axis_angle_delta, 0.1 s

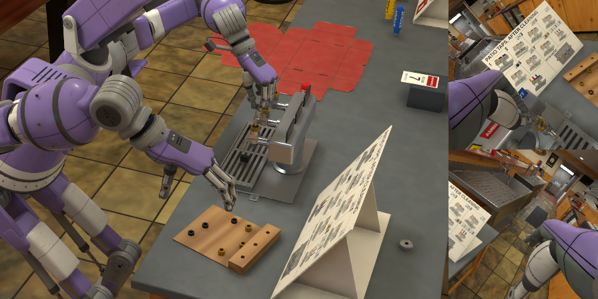R 523 -453 424, 12 7 -99, 98 12 12, 96, tips 15 -12 123, 21 106 124, 4 106 125, -13 107 122. L 466 179 238, 3 0 -100, -93 36 -2, 0, tips 16 -39 125, 16 -57 126, 7 -44 68, -10 -41 61. Base. Camera 846 -1417 1212, -23 79 -56, 95 30 4

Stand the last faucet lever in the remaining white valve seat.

right position: 0.0 0.0 0.0
left position: 0.0 0.0 -0.2; rotation: -0.05 0.59 -0.80 0.2; gripper: 0.0; thumb: 0.1 -0.5 -0.1; index: 0.1 0.5 -0.2; middle: 0.0 0.0 0.1; ring: 0.0 0.0 0.1
